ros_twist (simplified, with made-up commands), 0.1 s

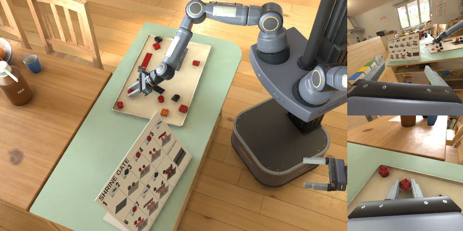R 739 -345 744, 75 -32 -58, -39 -92 0, 31. L 385 479 986, 78 -61 -16, -62 -71 -33, 110. Base. Camera 979 804 2220, -20 -52 -83, -89 46 -7

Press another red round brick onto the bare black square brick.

right_twist: {linear: {x: -0.059, y: -0.026, z: 0.063}, angular: {x: -0.01, y: 0.00, z: -0.18}}
right_gripper: {position: 0.000}
left_twist: {linear: {x: 0.000, y: 0.000, z: 0.000}, angular: {x: 0.00, y: 0.00, z: 0.00}}
left_gripper: {position: 0.110}
cmd_vel: {linear: {x: 0.000, y: 0.000}, angular: {z: 0.00}}
